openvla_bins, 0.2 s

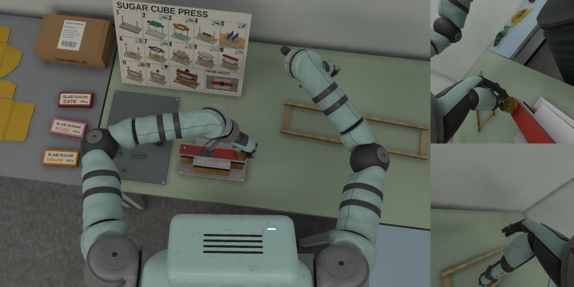R 302 -193 1144, 0 29 96, 92 -38 12, 81, tips 12 -11 103, 20 89 104, 6 90 105. L 84 26 1141, 0 29 96, -97 -22 7, 0, tips 14 -57 95, 21 -52 105, 4 -40 103. Base. Camera 1234, 0 -29 -96

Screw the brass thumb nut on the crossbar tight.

128 128 128 128 128 128 255 128 128 128 128 128 128 128 128 128 128 128 127 128 128 128 0 127 131 130 129 126 128 128 127 129 128 128 128
